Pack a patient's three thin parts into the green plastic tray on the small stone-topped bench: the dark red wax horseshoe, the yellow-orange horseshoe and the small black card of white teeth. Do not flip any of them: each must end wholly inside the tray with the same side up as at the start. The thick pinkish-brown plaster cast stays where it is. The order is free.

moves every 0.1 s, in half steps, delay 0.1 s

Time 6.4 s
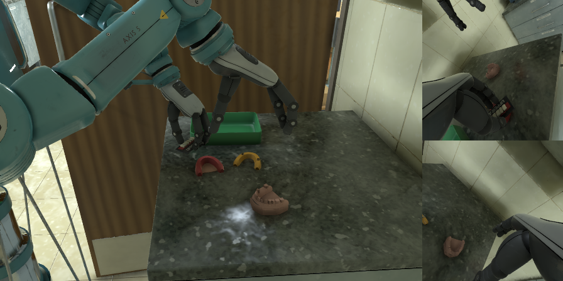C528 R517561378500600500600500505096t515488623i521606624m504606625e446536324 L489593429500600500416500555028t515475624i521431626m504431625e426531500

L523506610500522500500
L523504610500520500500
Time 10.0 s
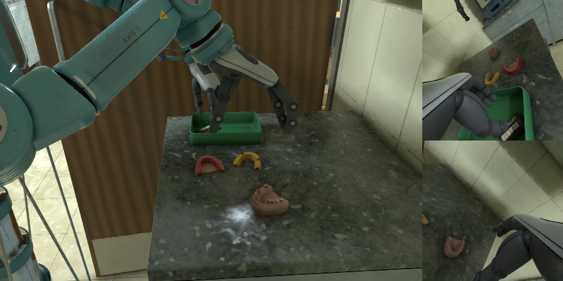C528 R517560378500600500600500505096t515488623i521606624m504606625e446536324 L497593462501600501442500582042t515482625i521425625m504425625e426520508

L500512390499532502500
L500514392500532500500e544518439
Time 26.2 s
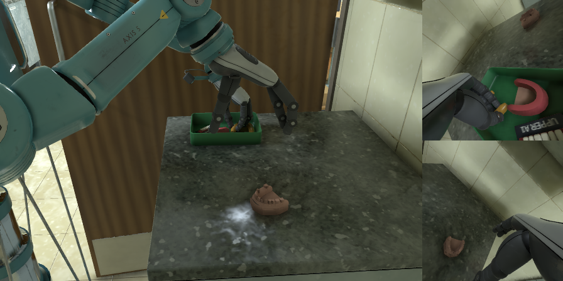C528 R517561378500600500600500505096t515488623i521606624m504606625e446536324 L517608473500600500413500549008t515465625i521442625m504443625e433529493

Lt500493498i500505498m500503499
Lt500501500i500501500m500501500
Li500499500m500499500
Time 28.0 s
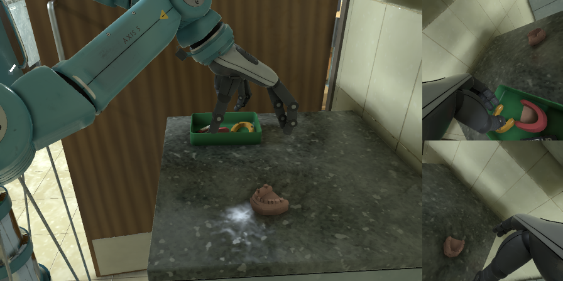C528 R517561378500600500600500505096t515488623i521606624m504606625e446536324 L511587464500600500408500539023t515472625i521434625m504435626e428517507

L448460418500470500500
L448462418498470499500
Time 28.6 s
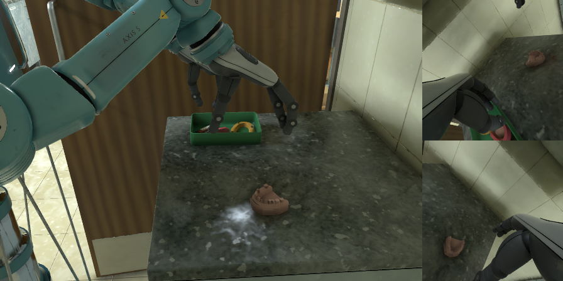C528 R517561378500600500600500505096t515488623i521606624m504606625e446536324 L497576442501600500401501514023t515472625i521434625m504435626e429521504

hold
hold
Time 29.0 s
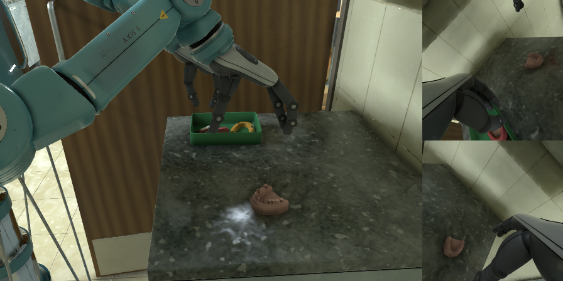C528 R517560378500600500600500505096t515488623i521606624m504606625e446536324 L497576441500600500401500512023t515472625i521434625m504435626e429521504

hold
hold
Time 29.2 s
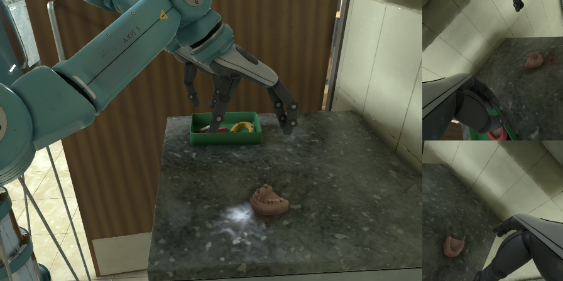C528 R517561378500600500600500505096t515488623i521606624m504606625e446536324 L497576441500600500401500513023t515472625i521434625m504435626e429521504

hold
hold
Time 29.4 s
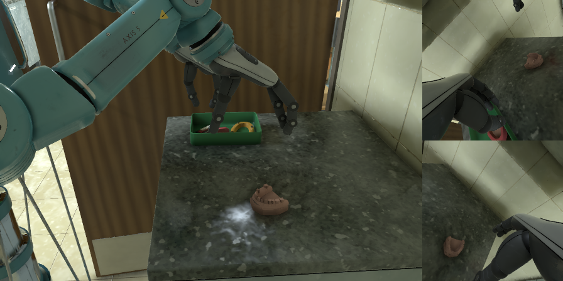C528 R517561378500600500600500505096t515488623i521606624m504606625e446536324 L497576441500600500401500513023t515472625i521434625m504435626e429521504

hold
hold
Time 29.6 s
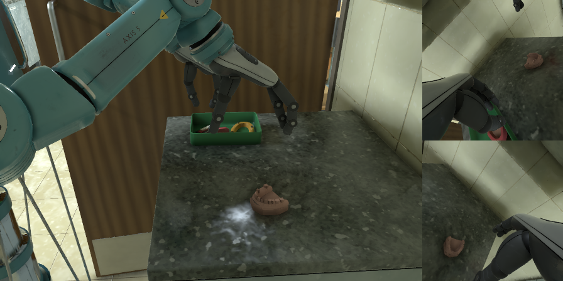C528 R517561378500600500600500505096t515488623i521606624m504606625e446536324 L497576441500600500401500513023t515472625i521434625m504435626e429521504

done
